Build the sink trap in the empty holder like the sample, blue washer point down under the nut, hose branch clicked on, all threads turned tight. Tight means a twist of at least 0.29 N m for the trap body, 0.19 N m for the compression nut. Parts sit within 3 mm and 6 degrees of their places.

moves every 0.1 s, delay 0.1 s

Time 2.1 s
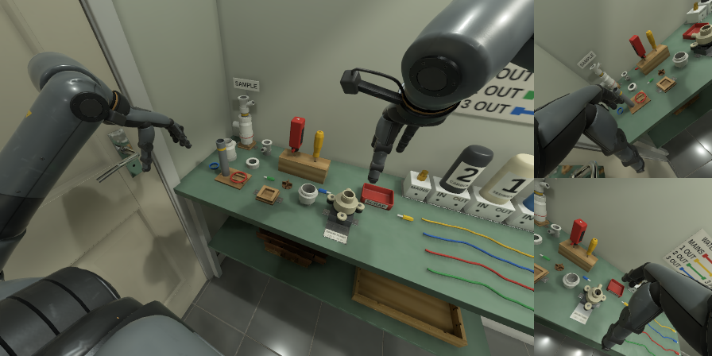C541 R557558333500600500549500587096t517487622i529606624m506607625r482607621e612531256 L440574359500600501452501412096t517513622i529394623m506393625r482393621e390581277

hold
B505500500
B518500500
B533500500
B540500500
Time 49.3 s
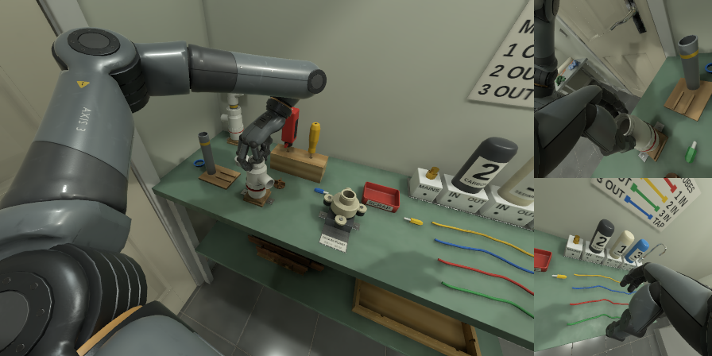C541 R614563294500600500585500552074t517501623i528592625m506592624r487540567e622526197 L495585367500600500573500569041t517483623i526426625m506424625r486457556e446522332

L500501500500460500500t500506500i501493500m500494500r500501502
L500500499501448500500r500502506
L499499499501443500500t500503500i500496500m500497500r500503506e480498494
L499499499500441500500r500502507
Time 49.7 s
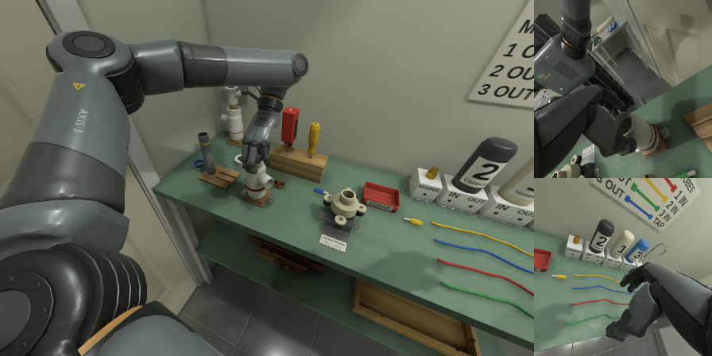C541 R614564294500600500585500552074t517501623i528592625m506592624r487540567e622526197 L495585366499600500512500599052t517488623i527419625m506419625r487459561e442522331

L500499499500441500500m500501500r500501505
L500500500501441500500t500499500e460497481
L500499500501441500500r500500502
L500499499501441499500
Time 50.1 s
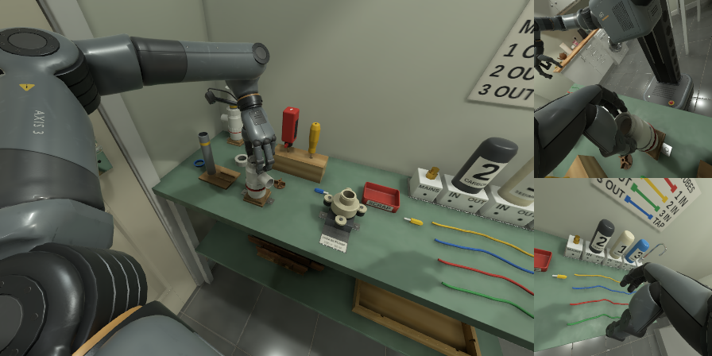C541 R614564294500600500585500552074t517501623i528592625m506592624r487540567e622526197 L495585367498600500431499573051t517487623i527419625m506420625r487460566e426521323

L500500500501441500500e454503466
L500500500502443500500
L501500500502447500500
L501499499502452499500
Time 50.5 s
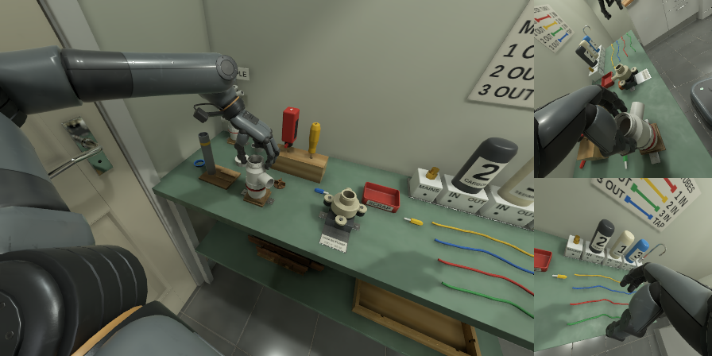C541 R614563294500600500585500552074t517501623i528592625m506592624r487540567e622526197 L495585367498600499400498497050t517487623i527419625m506420625r487460566e409524310

L502499500502455499500
L502499500502456500500
L501500500502457500500
L501499500502456500500
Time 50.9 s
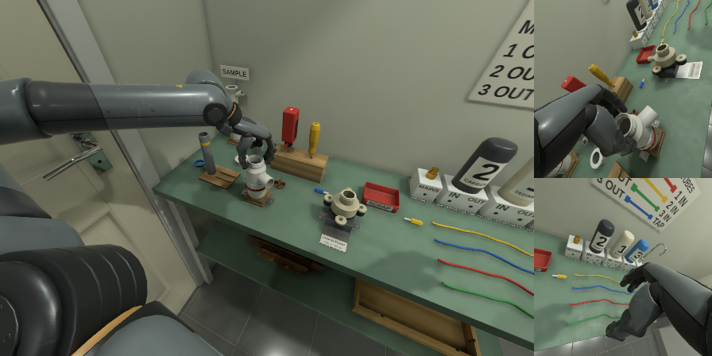C541 R614563294500600500585500552074t517501623i528592625m506592624r487540567e622526197 L495585367499600499423498437050t517487623i527419625m506420625r487460566e402529303

L501499499501454500500
L501499500501452500500
L501499501502447500500e523483522
L500500501502443501500
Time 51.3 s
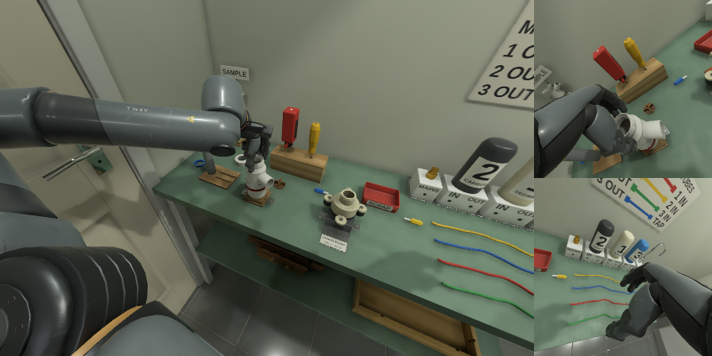C541 R614563294500600500585500552074t517501623i528592625m506592624r487540567e622526197 L496585367500600499483499401050t517487623i527419625m506420625r487460566e407526308

L500499501502441501500
L500500500501444501500
L500499500501451501500e545479522
L499499499500461501500
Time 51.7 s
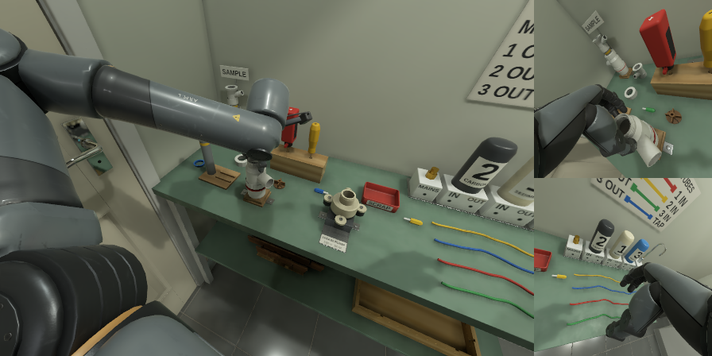C541 R614564294500600500585500552074t517501623i528592625m506592624r487540567e622526197 L495585367500600500559500420050t517487623i527419625m506420625r487460566e425517320

L499499499500474501500
L499500499500484501500
L500500500500493501500
hold
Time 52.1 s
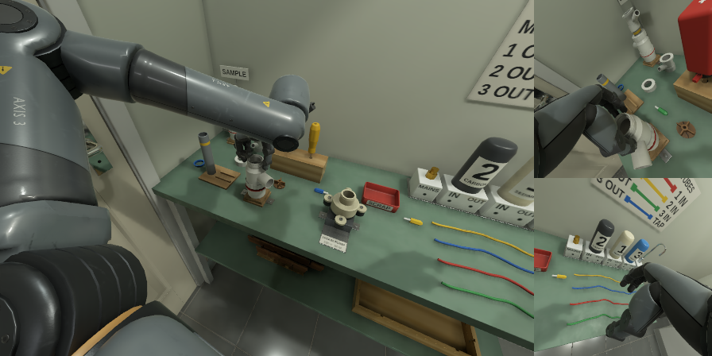C541 R614564294500600500585500552074t517501623i528592625m506592624r487540567e622526197 L495585367499600500579500439050t517487623i527419625m506420625r487460566e432515323

L500500500500500500500
hold
Lt500496500i500504500m500504500
Lt500495500i500505500m500505500
Lt500495500i500505500m500505500
Lt500496500i500505500m500505500
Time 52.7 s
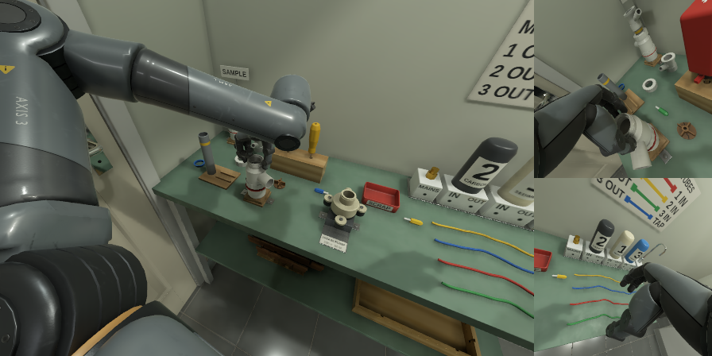C541 R614564294500600500585500552074t517501623i528592625m506592624r487540567e622526197 L495585367500600500579500439043t517483624i526423625m506424625r487460566e432515323

Lt500496500i500505500m500505500
L500500500500501500500t500501500i500505500m500501500
L500500500499503500500t500498500i500501500m500502500
L500500499499508500500t501483497i499507499m500508498r500500498
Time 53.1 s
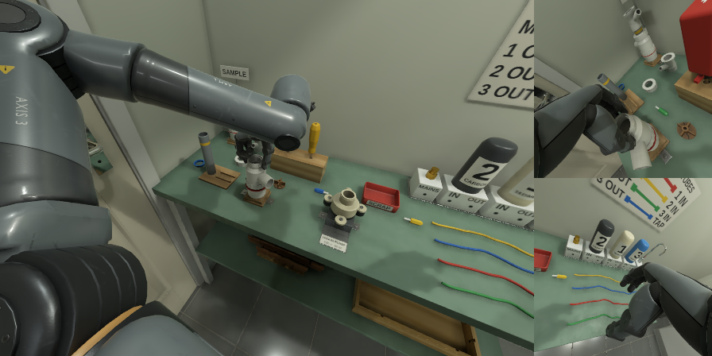C541 R614564294500600500585500552074t517501623i528592625m506592624r487540567e622526197 L495585367499600500578500438040t517484624i526427625m506426625r487460566e432515323

L500500499500515500500t503469492i499513497m500514495r500500497
L500501500500525500500t503468491i499515496m500515495
L500501500499536499500t503468490i499517495m500517494r500500497e469510485
L500501500499547499500t503466489i499518495m500518494r500500497
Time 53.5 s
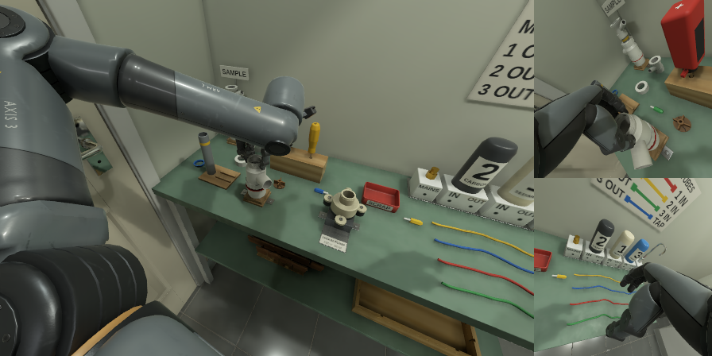C541 R614564294500600500585500552074t517501623i528592625m506592624r487540567e622527197 L495585367499600500557500418036t517480623i526428625m506427625r487460564e423517319

L500501499499555499500t503464488i498519495m500519493
L500502499499558499500r500500497
L500502499499557499500
L500502499499553499500r500499497
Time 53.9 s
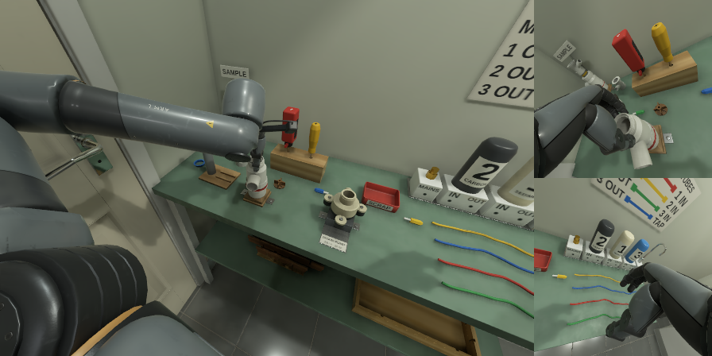C541 R615563294500600500585500552074t517501623i528592625m506592624r487540567e622526197 L496585367499600500482500402036t516480624i526428625m506427624r487460560e406527307

L500502500498551499500
L500502500498547499500
L500502500498545499500t504463487r500499499
L499502500498544500500
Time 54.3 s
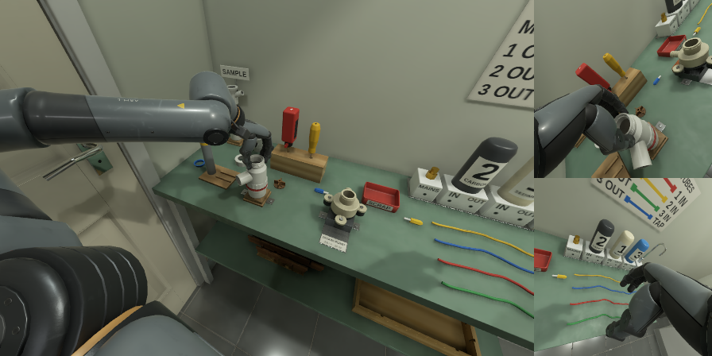C541 R614563294500600500585500552074t517501623i528592625m506592624r487540567e622526197 L496585367499600500421499439036t516480624i526429625m506427624r487459558e402529303

L499503500498544500500
L499502500498544500500r500499499
L500502499498547500500
L500502499498554500500
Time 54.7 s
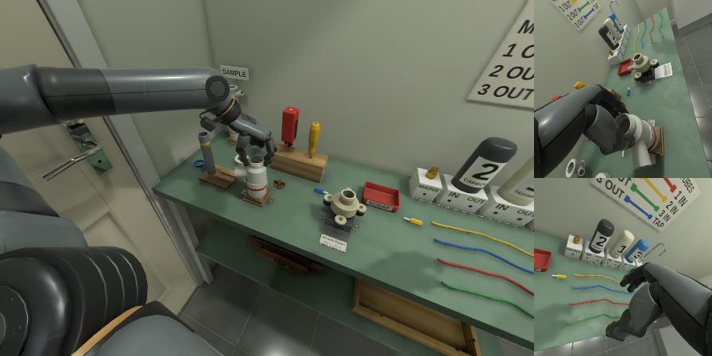C541 R614563294500600500585500552074t517501623i528592625m506592624r487540567e622526197 L495585367499600501400499499036t516480624i526428625m506427624r486458557e409525311

L500502499498558500500
L501502500498558501500
L501502500498559501500e548499532
L500502500498560501500
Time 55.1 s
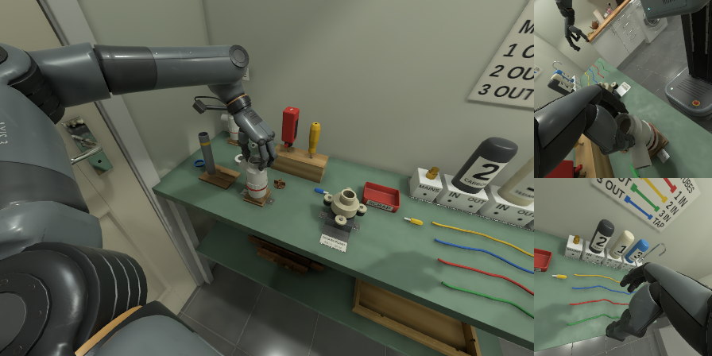C541 R614563294500600500585500552074t517501623i528592625m506592624r487540567e622526197 L495585367500600501432500574036t516480624i526428625m506427624r486457556e427524325

L500502500499559501500e544502522
L500501500499559501500e540499515
L500501500499559501500
L501501500499559501500e525499507
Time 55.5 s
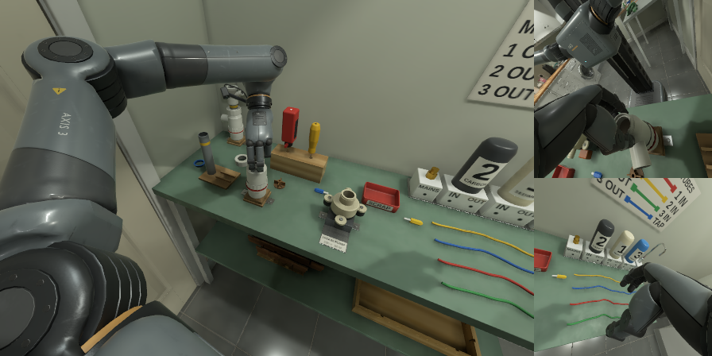C541 R614563294500600500585500552074t517501623i528592625m506592624r487540567e622526197 L495585367501600500513500599036t516480624i526428625m506427624r486457556e442524332

L501501500499551501500
L500501499500538501500
L500501499500526501500e504496499
L500501500500517501500
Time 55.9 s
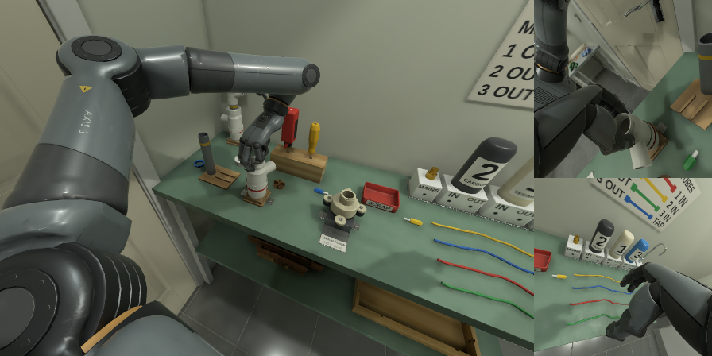C541 R614564294500600500585500552074t517501623i528592625m506592624r487540567e622527197 L495586367500600500571500570036t516480624i526428625m506427624r486457556e446523332

L500501500500510501500
hold
L500501499500501500500
hold
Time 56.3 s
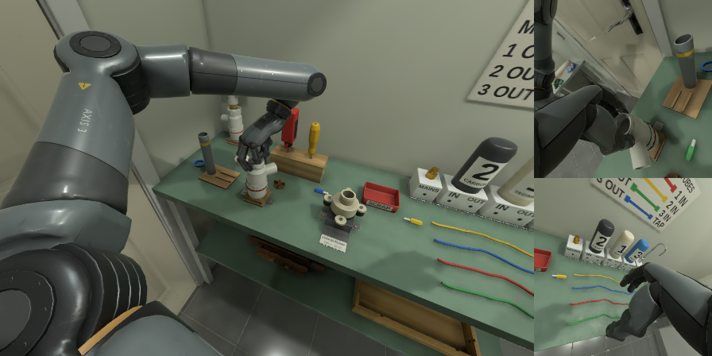C541 R614564294500600500585500552074t517501623i528592625m506592624r487540567e622526197 L495586367500600500579500561036t516480623i526428625m506427624r486457556e446523332

hold
L500500500
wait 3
Lt503477495i499511498m500512497
L500501500t500496500i500502500m500502500
L500501500500498501500t500501500i500499500m500499500
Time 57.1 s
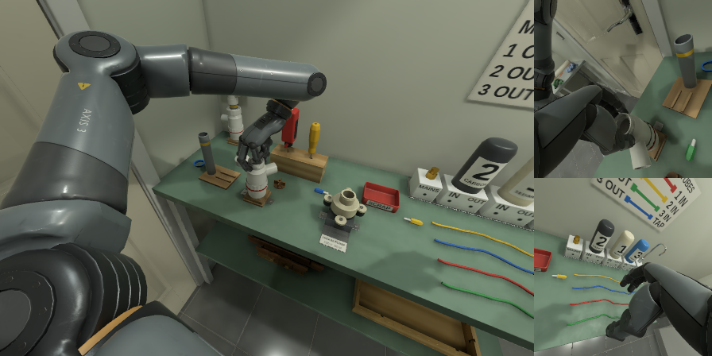C541 R614564294500600500585500552074t517501623i528592625m506592624r487540567e622526197 L495586367500600500579500561037t516481624i526428625m506427625r486457556e446523332

L500501500500495501500t500501500i500499500m500499500
R500500500 L500501500500486500500t500501500i500498500m500498500
L500501499500475500500t500502500i500498500m500498500e501499500
L500500499501460500500t500507499i501493499m500492499r500501503
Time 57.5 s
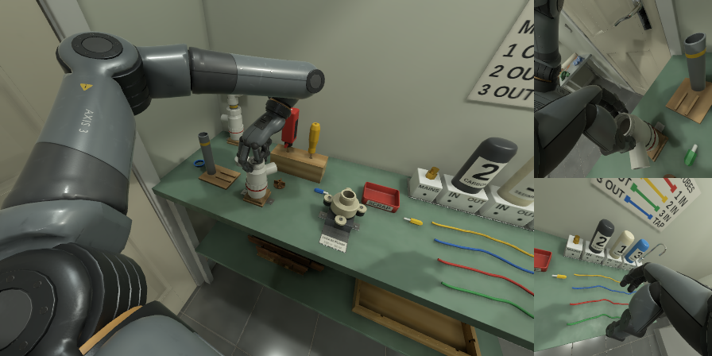C541 R614564294500600500585500552074t517501623i528592625m506592624r487540567e622526197 L495586367499600500565501576042t516484624i526425625m506425625r486457556e446523332

L500499499501448500500t501506499i501492499m500494499r500501505
L499499500501443500500t501503500i500495500m500497500r500501505e480499494
L499499500500442500500t501499500i500499500r500501506
L500499499500441500500r500501505e465496485
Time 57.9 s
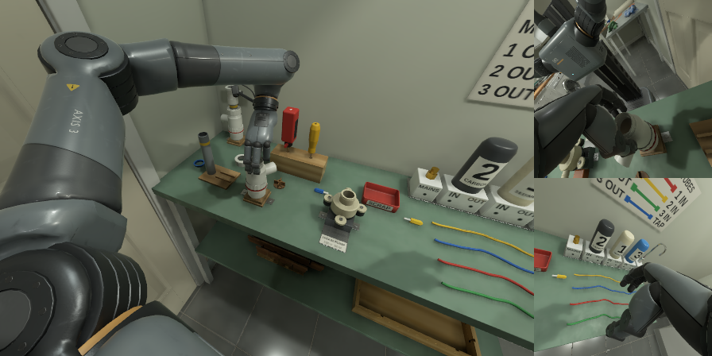C541 R614563294500600500585500552074t517501623i528592625m506592624r487540567e622526197 L495585367499600500491500600053t517488623i527419625m506419625r487459562e439523330

L500500499501441500500r500501504
L500500500501441499500i500501500
L500500500501442499500r500500501e454499470
L500500500501441500500
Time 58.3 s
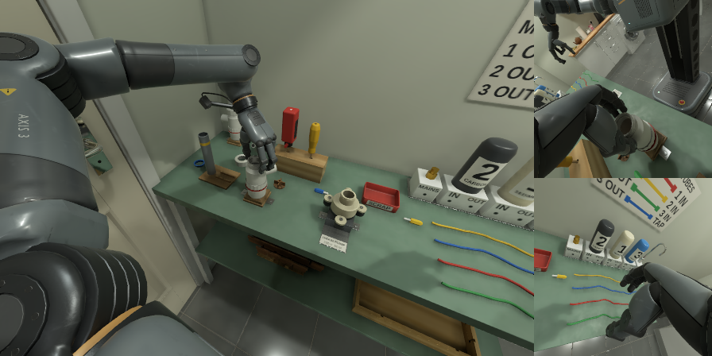C541 R615564294500600500585500552074t517501623i528592625m506592624r487540567e622526197 L495586367499600500418499557051t517487623i527420624m506420625r487460566e421522320

L501499499501442500500
L501499499502447500500
L501500500502453500500
L501500500502455499500
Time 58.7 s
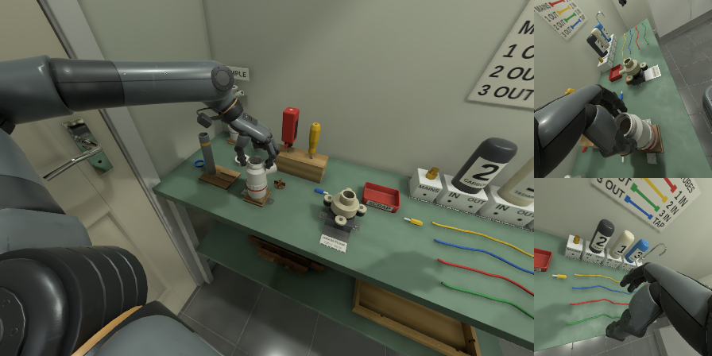C541 R615564294500600500585500552074t517501623i528592625m506592624r487540567e622527197 L495586367498600499402498482051t517487623i527420624m506420625r487460566e407526308

L501500500502456499500
L501499499502457500500
L501498499502456500500
L501499500501454500500
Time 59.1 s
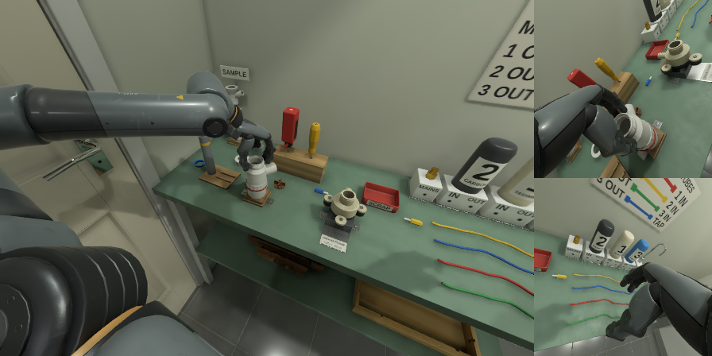C541 R615564294500600500585500552074t517501623i528592625m506592624r487540567e622527197 L495586367499600499433499426051t517487623i527420624m506420625r487460566e402529303

L501500501501452500500
L501500501501448500500e523485522
L500500500501443501500
L500498501502441501500
